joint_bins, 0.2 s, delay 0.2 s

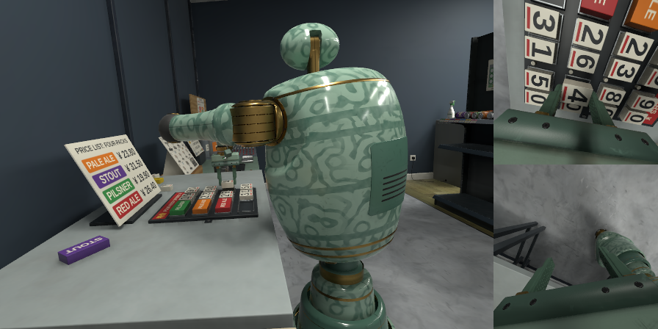R joints 69 78 -48 120 138 -130 -10, 397 -389 999, 0 0 -100, -99 -11 0, 85. L joints 99 18 -97 89 120 -99 63, 507 50 915, 0 -1 -100, 62 79 -1, 49. Torso joints 288. Base. Camera -443 661 1188, 78 -59 -18, -61 -79 -7

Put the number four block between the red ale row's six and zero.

128 128 128 128 128 128 128 197 124 128 127 127 123 131 127 81 128 128 128 128
